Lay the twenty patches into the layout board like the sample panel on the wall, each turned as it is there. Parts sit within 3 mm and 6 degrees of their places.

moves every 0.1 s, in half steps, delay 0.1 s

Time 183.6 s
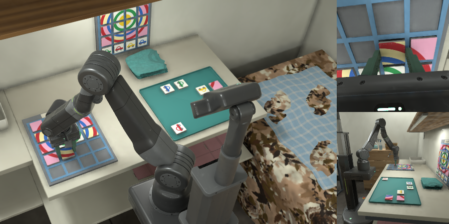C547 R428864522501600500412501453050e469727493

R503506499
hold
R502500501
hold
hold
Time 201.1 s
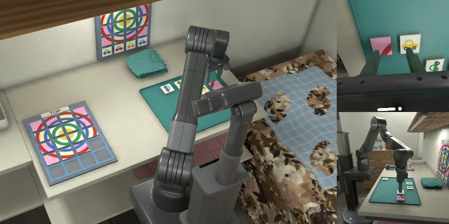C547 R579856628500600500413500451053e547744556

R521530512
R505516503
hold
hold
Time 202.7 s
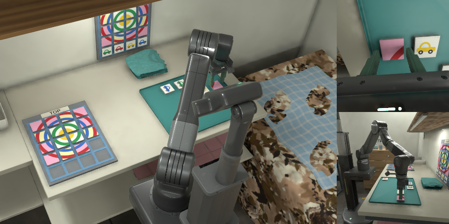C547 R583863631500600500413500451053e551752561

R499516497
R499512497
hold
hold
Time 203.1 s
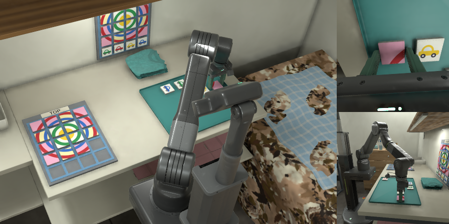C547 R583867631500600500413500451053e551754562

hold
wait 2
R500498500500500500497
hold
R499498497
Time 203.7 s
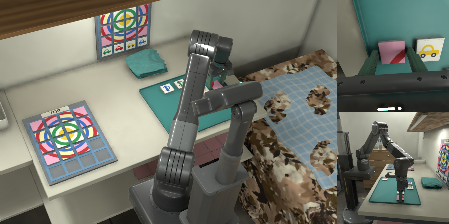C547 R583866631500600500413500451058e551754563

hold
R499498497500500500497
hold
R501498498500500500497
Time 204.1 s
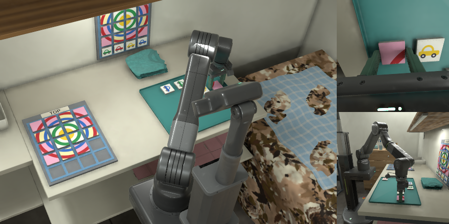C547 R583867631500600500413500451052e551754563

hold
R499498497500500500497
hold
R499488497
R499472497
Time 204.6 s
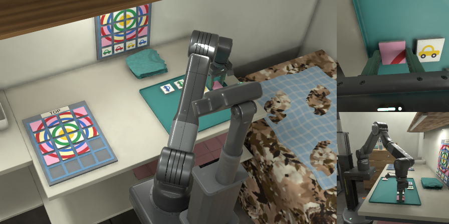C547 R583866631500600499413500451050e551754563

R485452489
R463440471
R440444454
R423460442
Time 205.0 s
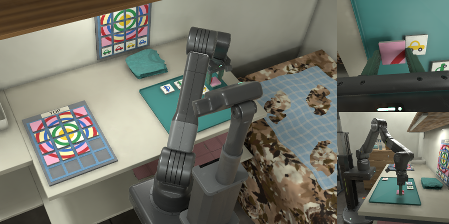C547 R578856627500600500413500451050e548747558

R415478436
R412490432
R411496432500502500500
R411498432
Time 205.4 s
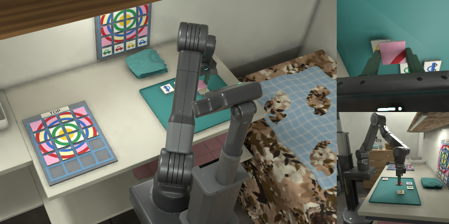C547 R563853616500600500413500451050e539735548

R412498432
R412498432
R410498433
R410498433
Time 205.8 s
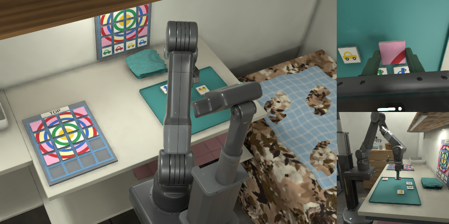C547 R541853600500600500413500452050e529727539

R412498432
R412498432
R412498432
R412498432
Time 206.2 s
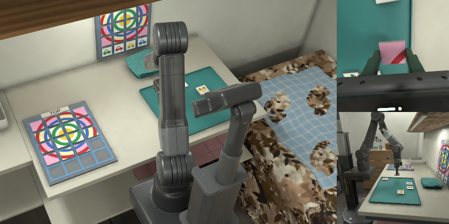C547 R522853586500600500413500452050e520722530

R412498432
R412498434
R412498434499502502500
R412498434
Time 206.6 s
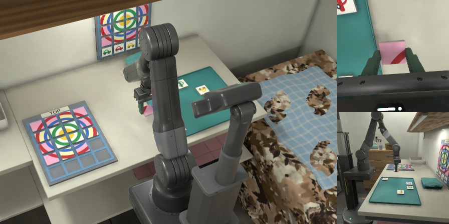C547 R503852572501600500412501452050e511718521

R412498432
R412500432
R412500434
R412500434
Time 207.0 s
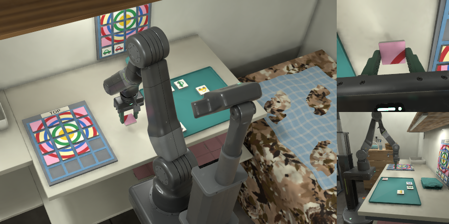C547 R484852558500600500412500452050e503716511

R412502434
R412506434
R418516440
R425528447
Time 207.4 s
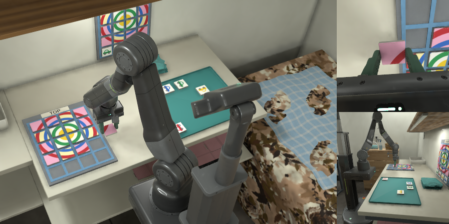C547 R466854544500600500412500452050e494716504

R445534461
R471534477
R488526492
hold
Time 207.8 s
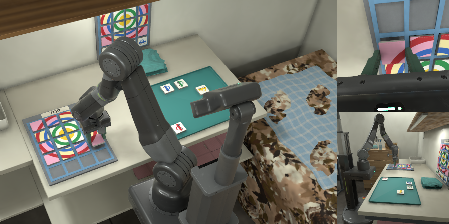C547 R456861536500600500412500452050e484720502

hold
R503498499502502501500
hold
R503498499500500500500
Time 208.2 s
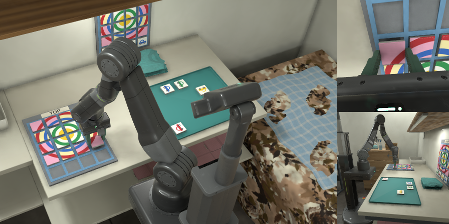C547 R455861536500600500412500453050e483721502

hold
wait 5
R504500502
hold
R503500499
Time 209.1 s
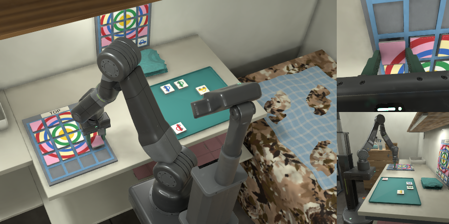C547 R456861537500600500412500453050e483721502

hold
hold
R502506501
R502512501
R500514500
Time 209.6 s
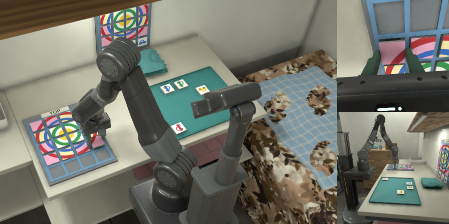C547 R456863537500600500412500453050e482721503

R501512498
R503510499
R503508499
hold
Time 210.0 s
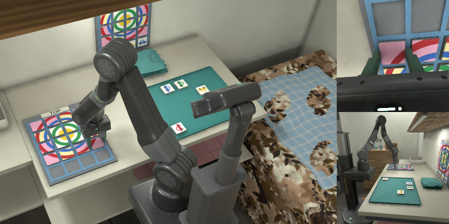C547 R456865537500600500412500453050e480723504

hold
R500500500500500500503
hold
hold
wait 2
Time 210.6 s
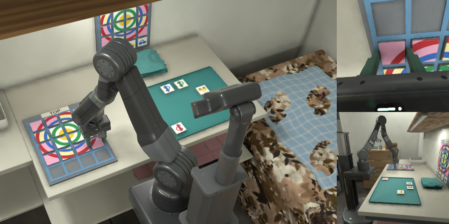C547 R456866537500600500412500453053e480724504

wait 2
R503480499
R507462503
R525446523
R545442545
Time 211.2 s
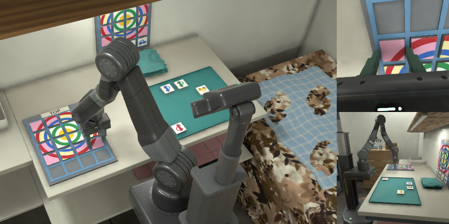C547 R456862537500600500412500453053e483721503

R564454565
R574472577
R576486582500498500500
R578494583
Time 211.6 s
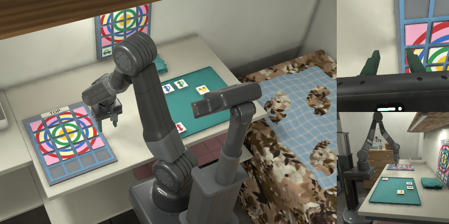C547 R468852550500600500412500453053e495717506

R580500584
R578500583501498498500
R578500583
R578500583
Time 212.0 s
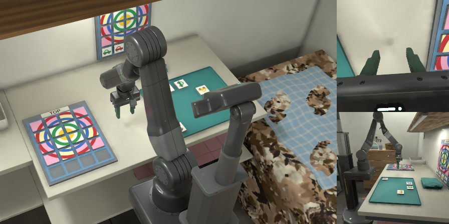C547 R484852567499600499412499452053e502718516

R578502583
R579500581
R579500581501498498500
R579500581
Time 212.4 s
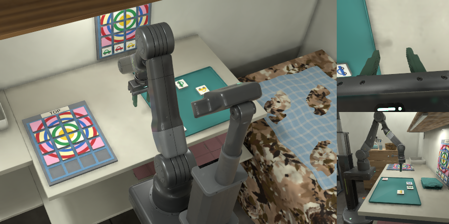C547 R501852585500600499413499451053e509722527

R577500580
R576498582502498501500
R577498580
R577500580
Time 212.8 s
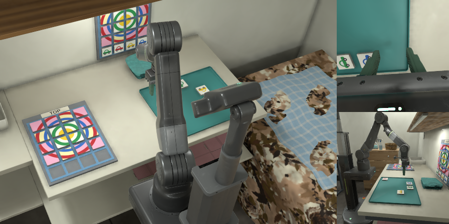C547 R518852603500600499413499450053e516727538

R577504580
R575510579
R568522572501498498500
R556532559
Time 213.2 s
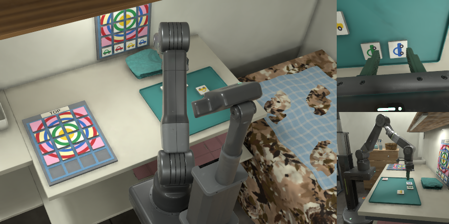C547 R534853621499600499414499450053e525736550

R536534537
R517530517
R505516504
hold
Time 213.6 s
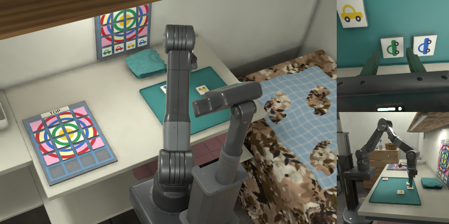C547 R543860630500600499414500449053e529745558

R499498497
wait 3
R497498496
R495496496
hold
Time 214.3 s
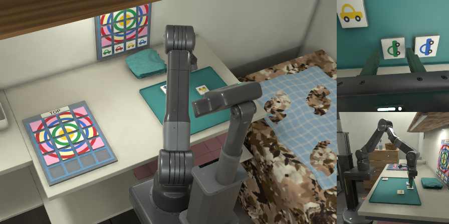C547 R543861630500600500414500449053e529745558

hold
hold
R499506497500500500505
R499514497
R499520497
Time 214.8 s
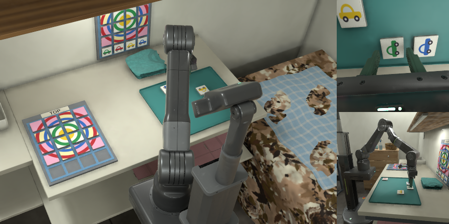C547 R543861630500600500414500449053e528745558

R498520499
R498518499
R501512498
hold
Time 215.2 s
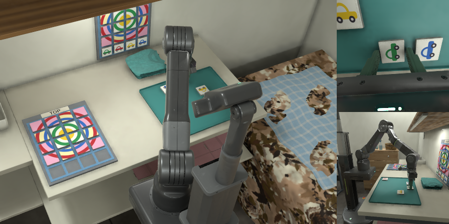C547 R542866630500600500414500449053e528748560

hold
hold
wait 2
R499498497502500501497
hold
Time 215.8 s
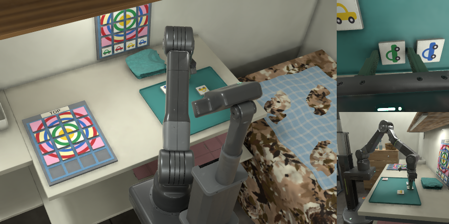C547 R543866630500600500414500449058e528748561

hold
R498498499
R498498499500500500497
hold
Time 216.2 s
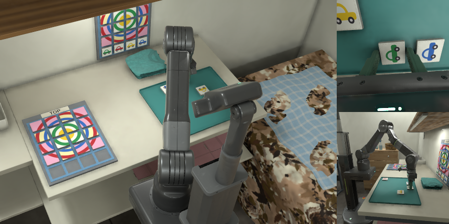C547 R543866630500600500414500449055e529748560

R499498497500500500497
hold
R499498497500500500497
hold
R499488497
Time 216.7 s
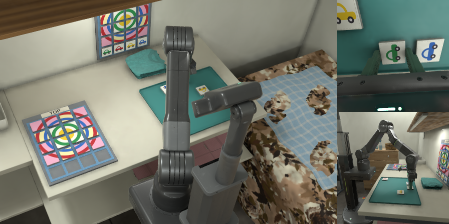C547 R542866630500600500414500449050e529748560

R499470497
R487452485
R467440462500496500500
R447444440501492498500
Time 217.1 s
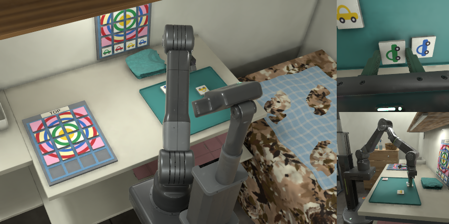C547 R541860628499600500414500449050e528744558

R431462426501486498500
R424480418500482500500
R423490415499476502500
R423496415497472501500
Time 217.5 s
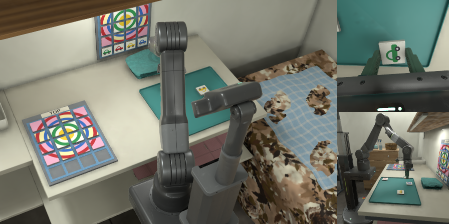C547 R526853612500600501420500439050e521732545

R423498415498470499500
R423498415500468500500
R423498415500466500500
R423498415499466502500
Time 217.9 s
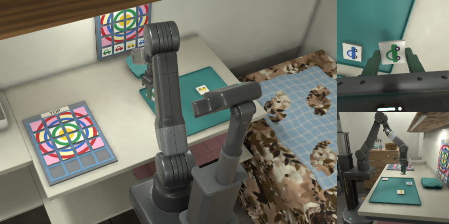C547 R509852594500600500437500423050e513725534

R422498417499468502500
R424498416500468500500
R424500416500468500500
R423500415499468502500
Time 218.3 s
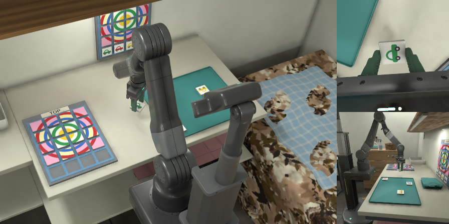C547 R493852577501600500457501410050e506721523

R422498417499466502500
R424498416500466500500
R424498416500468500500
R424498416497468501500
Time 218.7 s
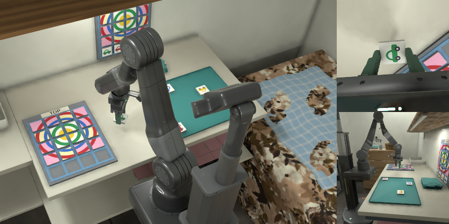C547 R476852559501600501481501402050e499718512

R424500418497468501500
R424500418499466502500
R422498417499466502500
R422498417499468502500
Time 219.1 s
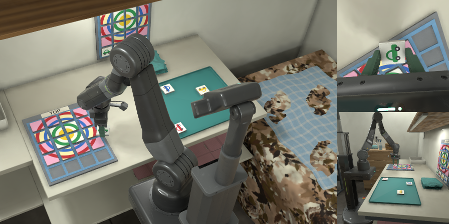C547 R460852541500600500505500400050e492717502

R422500417500468500500
R424500418500468500500
R424500418497468501500
R424502418497472501500
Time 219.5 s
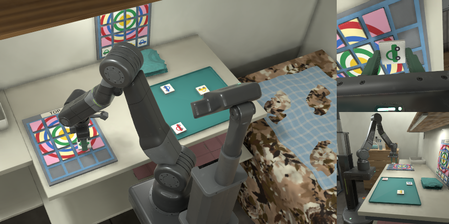C547 R443853523501600501529500404050e485717492

R423506420499476502500
R426514423499480502500
R436526430497486501500
R451534448497492501500
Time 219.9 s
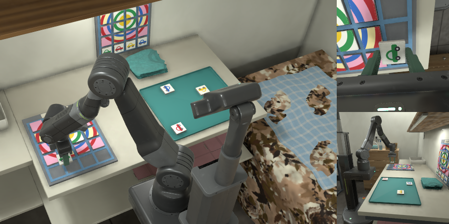C547 R427855506501600500545500411050e477721484

R473536472
R490526489
R499512497500500500500
hold
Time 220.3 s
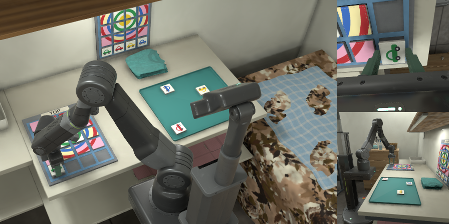C547 R422861501501600500547499412050e469726480

hold
R502498501
hold
R504498502
R505498504
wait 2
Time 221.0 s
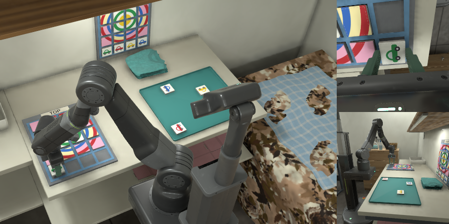C547 R422861501501600500547499412050e469726481

R503500499
hold
R503502499
R501506498
R499510497
R500514500
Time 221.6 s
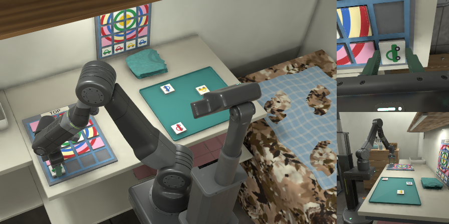C547 R422862501501600500547499412050e468726481

R502512501
R502508501
R501504498
hold
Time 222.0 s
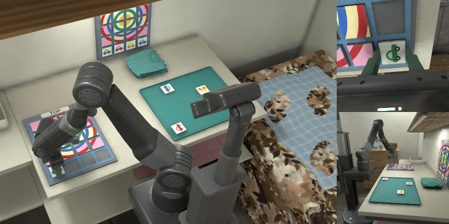C547 R422865501501600500547499412050e466728481

R502500501
hold
hold
R502500501499500502503
hold
